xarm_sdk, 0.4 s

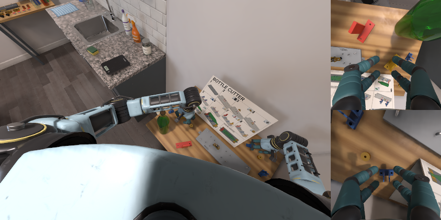R 338 -534 68, -1 0 -100, 13 99 0, 31, tips 19 -24 131, 19 24 131, -19 23 131, -19 -23 131. L 383 -40 199, 1 1 -100, 51 86 1, 26, tips 18 21 131, 19 -21 131, -19 -21 131, -19 20 131. Base. Camera 115 11 804, 44 10 -89, 22 -98 0
right.set_servo_cartesian([337.7, -534.0, 67.8, -179.8, -0.3, 172.4])
right.set_gripper_position(236)
right.move_thumb(18.6, -23.6, 131.4)
right.move_index(18.6, 23.6, 131.0)
right.move_middle(-18.6, 23.3, 130.8)
right.move_ring(-18.6, -23.3, 130.8)
left.set_servo_cartesian([382.7, -39.5, 198.9, 179.5, 0.2, 149.7])
left.set_gripper_position(194)
left.move_thumb(18.3, 20.8, 131.4)
left.move_index(18.6, -21.0, 131.3)
left.move_middle(-18.6, -20.7, 131.0)
left.move_ring(-18.6, 20.4, 131.0)
base.move(0.0, 0.0, 0.0)

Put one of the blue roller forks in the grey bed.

right.set_servo_cartesian([338.8, -532.5, 63.9, -179.7, -0.2, 172.4])
right.set_gripper_position(232)
right.move_thumb(18.6, -23.3, 130.9)
right.move_index(18.6, 23.3, 131.0)
right.move_middle(-18.6, 23.0, 130.7)
left.set_servo_cartesian([382.6, -39.5, 198.9, 179.5, 0.2, 149.6])
left.move_thumb(18.4, 20.7, 131.6)
left.move_index(18.6, -21.3, 131.3)
left.move_middle(-18.6, -21.6, 131.3)
left.move_ring(-18.6, 20.8, 131.1)
base.move(-0.1, 0.1, 0.0)
